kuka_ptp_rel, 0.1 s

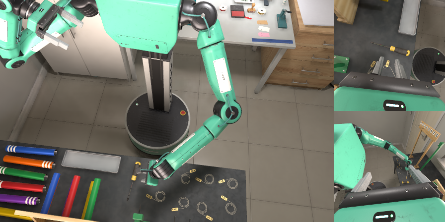R joints 58 46 -3 136 -57 89 -5, 337 -170 762, 5 85 -53, 99 2 13, 110. L joints 47 29 -71 72 -102 53 -53, 634 103 149, 9 -48 -87, -99 -11 -3, 33. Torso joints 884. Camera 852 269 1343, -45 -10 -89, -21 98 0

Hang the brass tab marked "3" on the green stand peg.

L: PTP_REL {A1 0.64, A2 -2.43, A3 -1.49, A4 -4.22, A5 -0.59, A6 1.29, A7 -2.48}
